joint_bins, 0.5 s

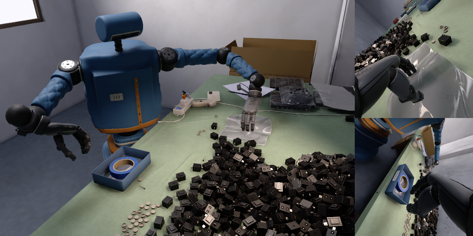R joints 79 32 -28 64 -84 101 73, 665 -249 900, 44 33 -84, -54 84 5, 28, tips 17 24 124, 25 68 125, 6 69 125, -15 69 121. L joints 56 88 -54 88 121 -53 -58, 506 521 766, 2 0 -100, -72 69 -1, 59, tips 17 -8 123, 27 -84 125, 6 -84 124, -16 -84 121. Torso joints 195. Camera 1553 -164 1420, -85 27 -44, 32 94 -5

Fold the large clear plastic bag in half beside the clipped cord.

128 128 128 128 128 128 128 74 128 128 128 128 128 128 128 128 128 128 128 128 129 124 129 127 126 126 131 69 130 109 126 127 139 127 128 135 127 129 133 128 128
